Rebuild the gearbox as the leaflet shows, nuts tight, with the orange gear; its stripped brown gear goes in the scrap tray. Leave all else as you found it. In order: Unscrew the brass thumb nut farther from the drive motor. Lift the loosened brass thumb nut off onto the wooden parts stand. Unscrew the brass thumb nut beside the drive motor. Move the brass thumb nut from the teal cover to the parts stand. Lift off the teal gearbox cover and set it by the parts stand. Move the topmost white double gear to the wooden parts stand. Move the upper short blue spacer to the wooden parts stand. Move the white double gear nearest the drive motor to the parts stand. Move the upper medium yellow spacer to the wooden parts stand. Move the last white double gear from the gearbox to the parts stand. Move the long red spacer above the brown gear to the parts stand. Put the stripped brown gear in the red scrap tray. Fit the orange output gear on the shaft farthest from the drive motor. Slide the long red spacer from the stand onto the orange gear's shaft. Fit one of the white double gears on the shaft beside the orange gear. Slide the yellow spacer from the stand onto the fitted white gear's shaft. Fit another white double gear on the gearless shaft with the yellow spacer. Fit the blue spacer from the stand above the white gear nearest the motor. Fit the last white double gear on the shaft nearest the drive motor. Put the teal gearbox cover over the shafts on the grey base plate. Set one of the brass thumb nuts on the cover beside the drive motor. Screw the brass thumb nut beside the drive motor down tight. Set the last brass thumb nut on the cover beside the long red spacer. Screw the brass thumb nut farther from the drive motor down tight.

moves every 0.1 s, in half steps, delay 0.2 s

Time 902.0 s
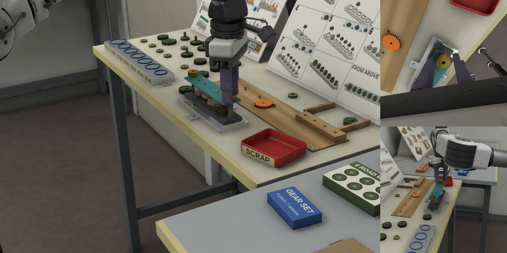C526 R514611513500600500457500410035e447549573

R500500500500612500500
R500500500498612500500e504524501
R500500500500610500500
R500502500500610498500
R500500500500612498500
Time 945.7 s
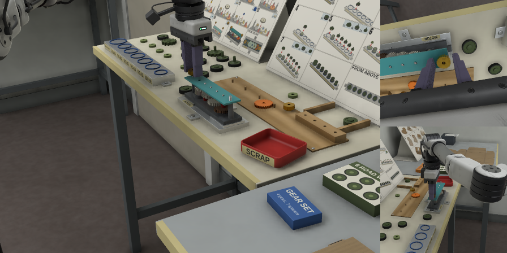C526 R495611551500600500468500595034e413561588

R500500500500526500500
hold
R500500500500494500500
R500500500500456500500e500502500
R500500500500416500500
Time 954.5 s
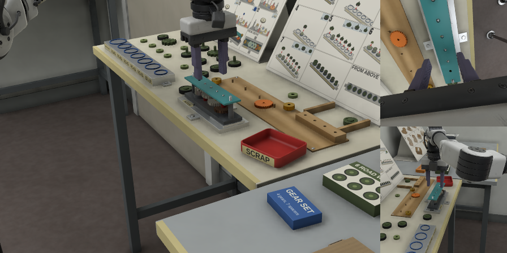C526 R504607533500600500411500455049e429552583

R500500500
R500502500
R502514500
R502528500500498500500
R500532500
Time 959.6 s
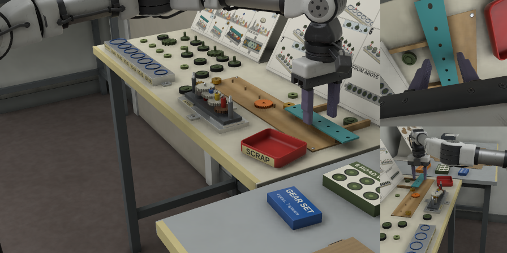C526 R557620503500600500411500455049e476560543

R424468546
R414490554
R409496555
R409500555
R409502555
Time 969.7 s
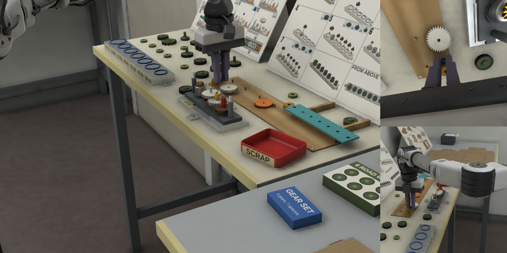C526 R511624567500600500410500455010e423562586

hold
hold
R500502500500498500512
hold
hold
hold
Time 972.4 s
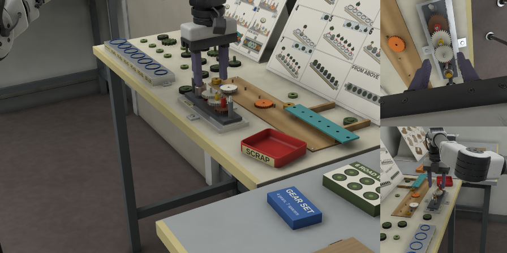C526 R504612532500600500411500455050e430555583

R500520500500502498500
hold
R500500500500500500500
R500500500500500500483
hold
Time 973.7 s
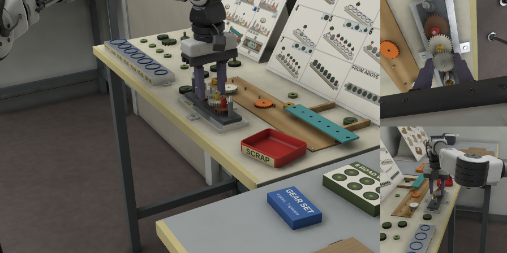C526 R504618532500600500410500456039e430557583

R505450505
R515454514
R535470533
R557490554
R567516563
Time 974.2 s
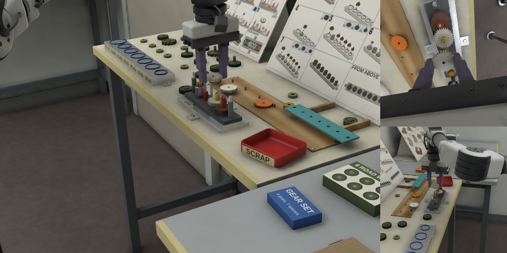C526 R506607534500600500410500456039e430553582

R564538560
R542564541
R517582516
R503574503
R500552500
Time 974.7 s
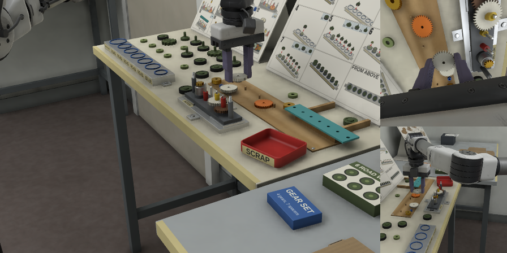C526 R520617547500600500410500455039e436557580

R500526500
hold
hold
R500502500500500500511
hold
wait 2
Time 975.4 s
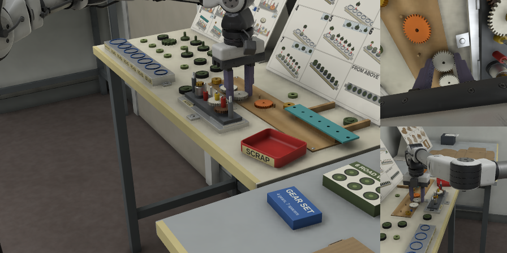C526 R521626547500600500410500456039e437562580

hold
hold
R500484498500500500472
R500458498
R494432488e500472498
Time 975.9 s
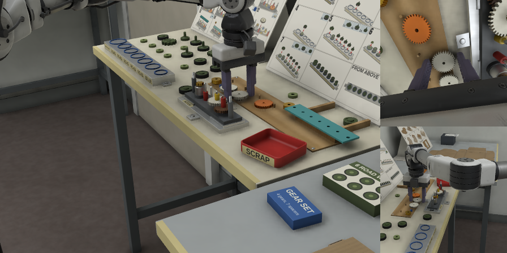C526 R521626547500600500410500456050e437562581

R482414473
R467424449
R452456423
R450488416
R456506426
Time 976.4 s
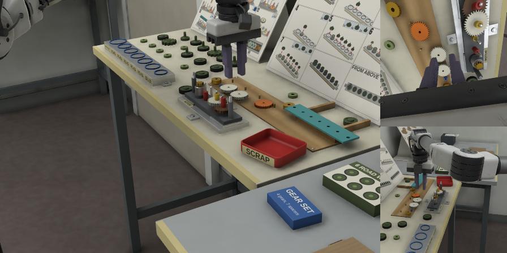C526 R517609541500600500410501456022e435554580

R469512450
R485508478
R497502495
hold
hold
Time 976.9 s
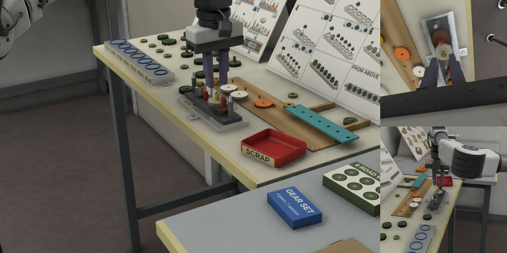C526 R507609526500600501410501456022e435553580

R500516500
R500532500
R500538500
R500532500
R500518498
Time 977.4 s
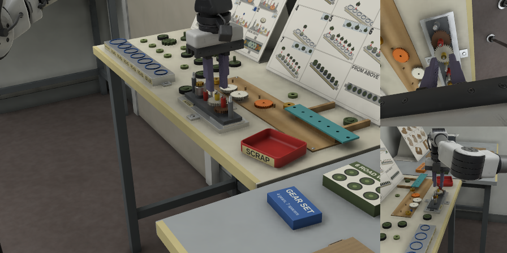C526 R507612526500600500410500456022e435554580

hold
hold
R500500500500500502485
hold
hold
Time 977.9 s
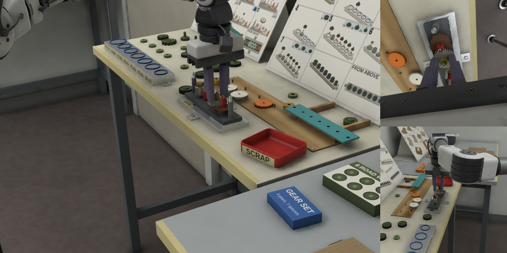C526 R507616525500600500410500456022e436556581

hold
hold
hold
R500480502
R502462500
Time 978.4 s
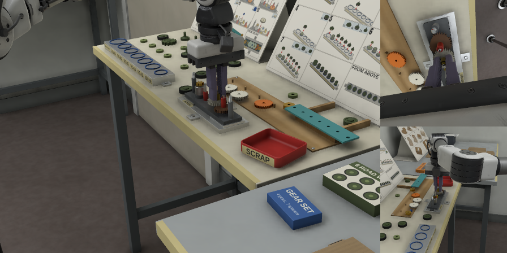C526 R507616525499600500410499456010e436556580

R514456495
R528462486
R555478474
R578492465
R592500458
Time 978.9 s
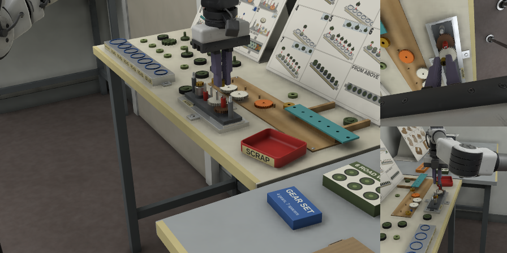C526 R511608524499600500410499456010e438552579

R594504458
R588520459
R576542464
R548568478
R520582492
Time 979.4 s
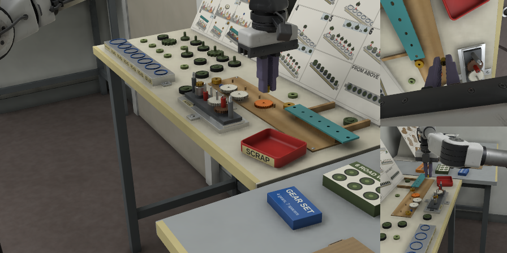C526 R535610513499600500410499456010e458553564

R504572501
R500550500
R500524500
hold
R500502500
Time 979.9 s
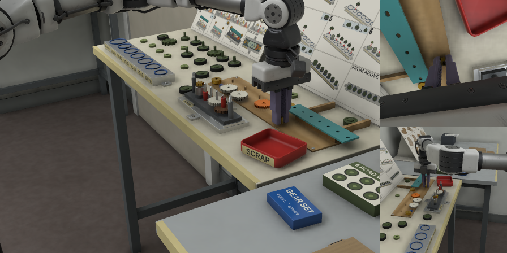C526 R539626511499600500410499456010e464561560

hold
R500502500500500500512
hold
hold
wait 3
R500496500
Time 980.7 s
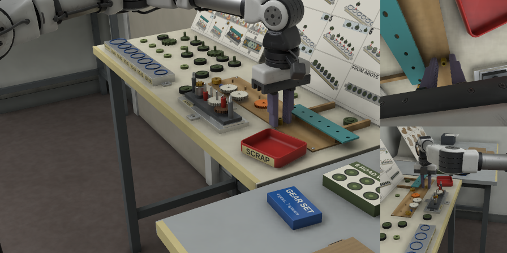C526 R539626511500600500410500456022e464562560

R500474500
R496446501500500500528
R482420508e485470513
R465412517e470460524
R440434529e449464542
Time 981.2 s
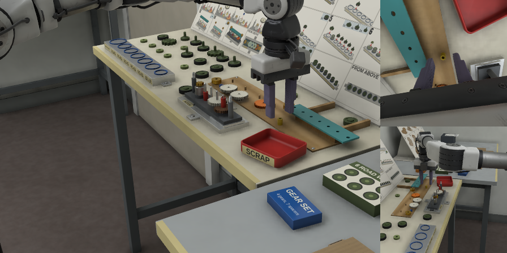C526 R538619511500600500410500456043e463559560

R417464538e429478557
R401488545e415490564
R401498547e412496560
R415508540e423506548
R434514528
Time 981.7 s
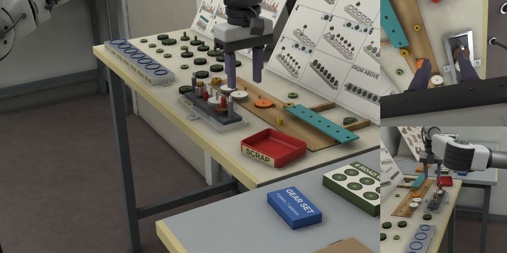C526 R519607520500600500410500456050e448552572

R463514516
R486506505
hold
hold
R502522500
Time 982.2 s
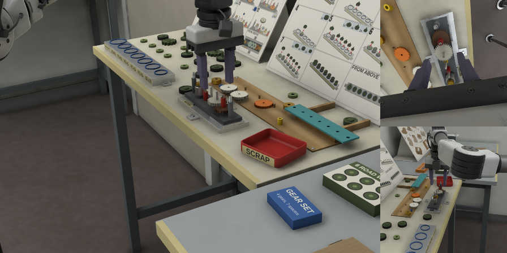C526 R507609525500600500410500456050e435553580

R502544500
R500552500
R498544500
R500524500
hold
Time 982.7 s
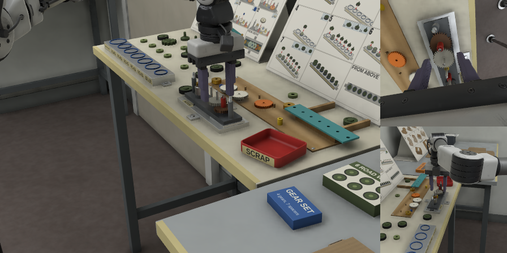C526 R507617526499600500410499456050e436556580

R500500500
R500500500500500498483
hold
hold
hold
hold
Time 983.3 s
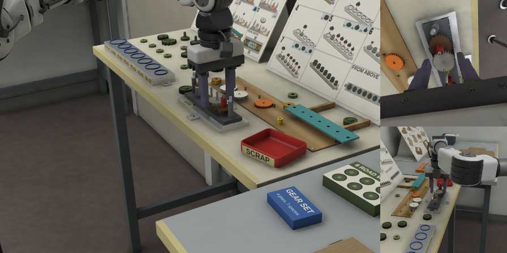C526 R507619526500600500410500456050e436558581

hold
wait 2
R500482500
R500462500
R500450500
R504450501
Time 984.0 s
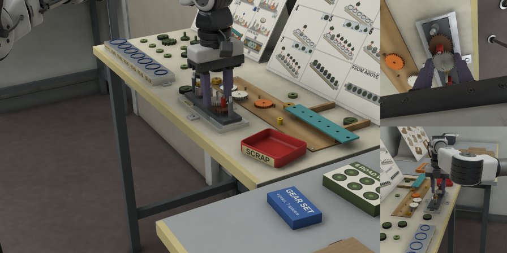C526 R507618525500600500410500456039e436557581

R525460500
R548474497
R573488494
R590502494
R590524494
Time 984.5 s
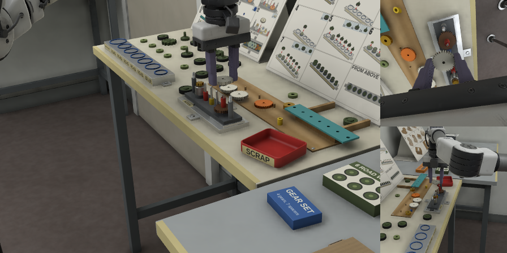C526 R512607525500600500410500456039e439552578

R575548495
R546570498
R518580500
R502568500
R498546500
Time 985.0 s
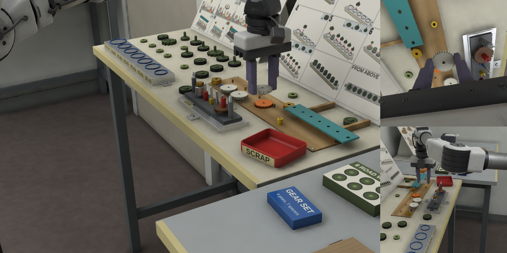C526 R532615524500600500410500456039e454557569

R500522500
R500508500
hold
hold
R500502500500500502511
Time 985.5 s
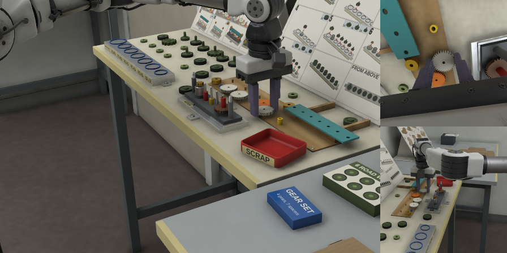C526 R532625524500600500410500456039e454562569

hold
hold
hold
hold
hold
R498486500500500500472
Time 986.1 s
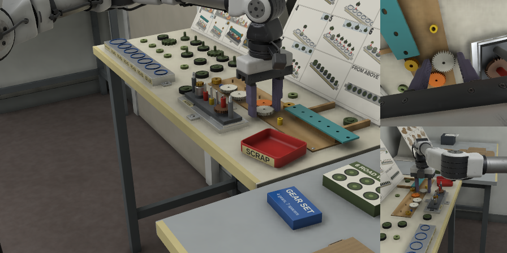C526 R532626524500600500410500456050e454562569

R498462500
R490436500
R474416496
R451422491
R422450482
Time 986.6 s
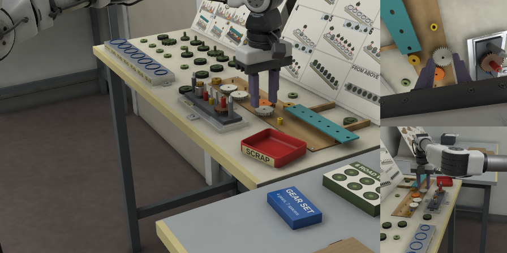C526 R531618524500600500410500456027e453558569

R412484482e449494533
R424506484
R449512488
R477508495
hold
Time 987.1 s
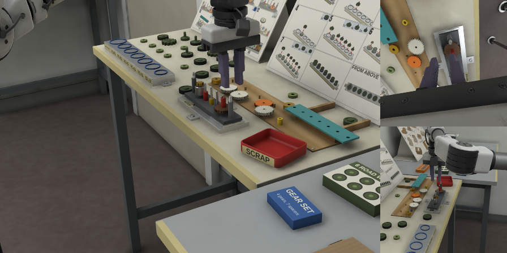C526 R512608520500600500410500456022e441552577

hold
hold
R500518500
R500534500
R500540500
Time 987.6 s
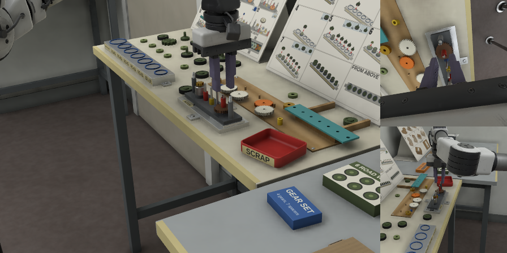C526 R510609519500600500410500456022e441553577

R500536500
R500522500
hold
hold
R500498500500500500485
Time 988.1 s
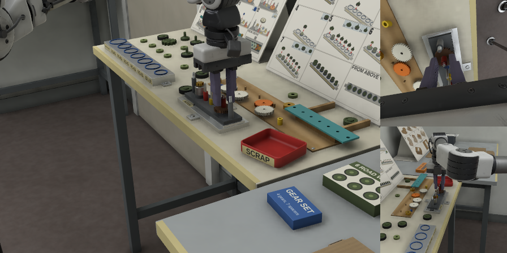C526 R510617520500600500410500456022e441557577

hold
hold
hold
hold
hold
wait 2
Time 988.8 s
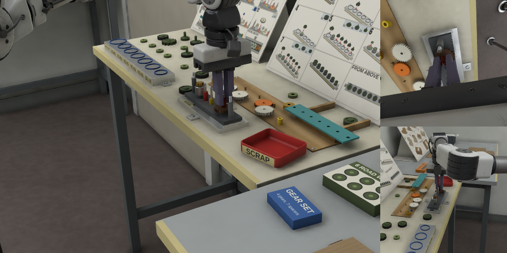C526 R510617519500600500410500456010e441557577

R500480500
R500458500
R509448498
R526454496
R559472493
R589490488
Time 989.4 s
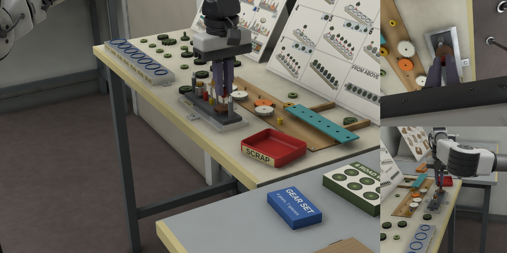C526 R512609519500600500410500456010e443552576

R603512483
R598530484
R568562489
R534586496
R511582498
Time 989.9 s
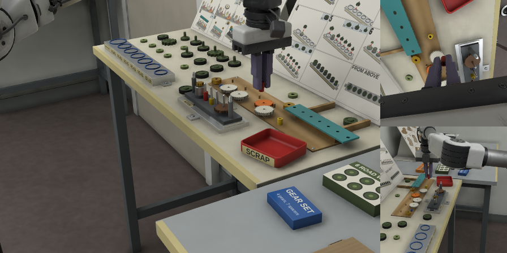C526 R532609516499600500410499456010e457553565

R502558500
R500528502
R500508500
hold
hold
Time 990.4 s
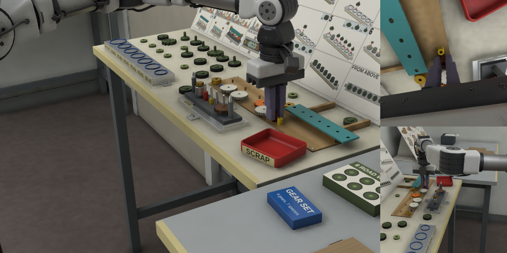C526 R537625515500600500410500456010e461561563

R498504500500500500512
hold
hold
hold
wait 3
R500500500
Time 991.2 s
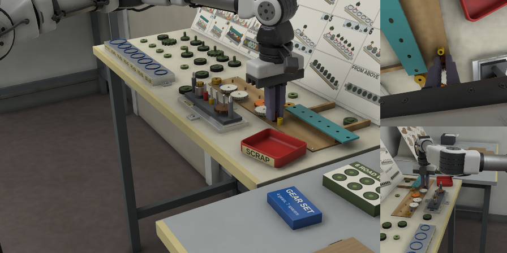C526 R537625515500600500410500456015e460561563

R500488500
R500468500
R495446503500500500528
R487426503
R466426506
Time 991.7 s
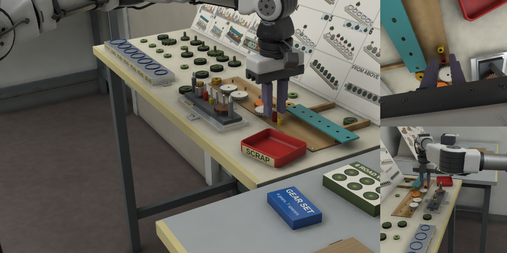C526 R537621515500600500410500456029e460560563

R440442509
R421468512e442486544
R411488512e435500549
R417502512e441504542
R434512509e452502532
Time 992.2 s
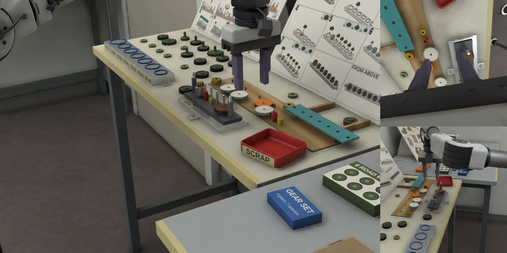C526 R523607518500600500410500456050e451552570

R458514505
R481508502
hold
hold
R500524500
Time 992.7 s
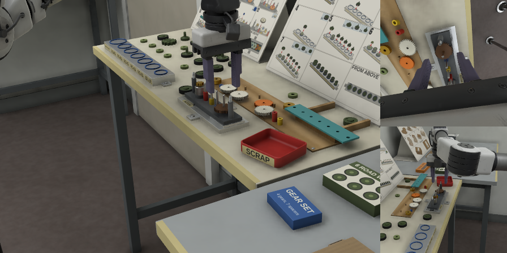C526 R510609519500600500410500456050e441552577

R500548500
R502556500
R500548498
R500528500
R500510500
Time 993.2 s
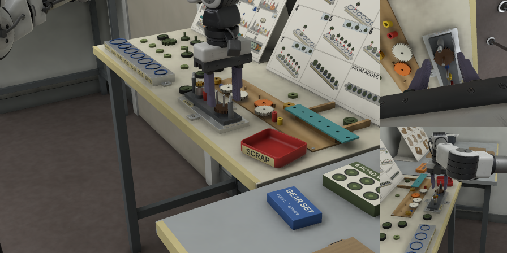C526 R511618519500600500410500456050e441556577

hold
R500500500500500500483
hold
hold
hold
hold
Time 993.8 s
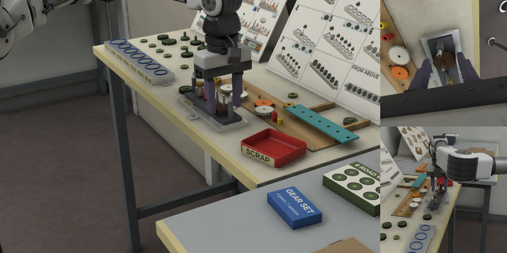C526 R511620519500600500410500456046e442558578

hold
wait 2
R500478500
R500456500
R500444498
R505446489
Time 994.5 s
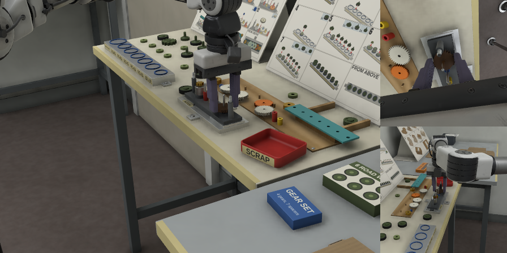C526 R511619519500600500410500456039e441557578

R523464462
R539482437
R551494415
R555498404
R558500401
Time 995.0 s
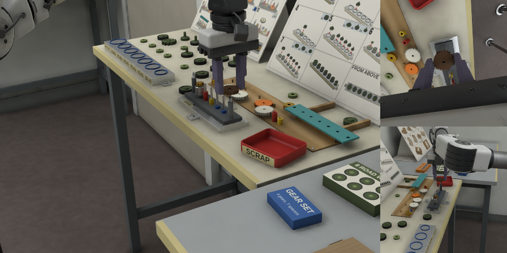C526 R515608512499600500410500456039e448551572

R557504404
R551518413
R541534429
R524544458
R509544486
